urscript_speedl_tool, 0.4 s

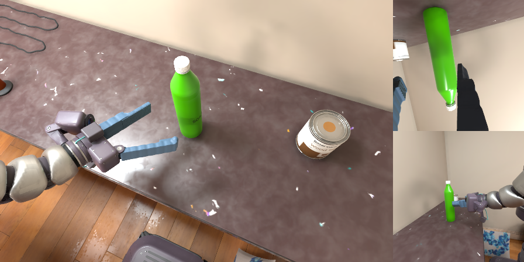R -154 537 329, 68 25 69, -72 1 70, 116. Camera 716, -4 90 44, 100 5 0

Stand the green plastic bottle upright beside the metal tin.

speedl(in_tool([-0.006, 0.024, 0.013, -0.01, 0.01, 0.00]), a=5)
rq_move(0)
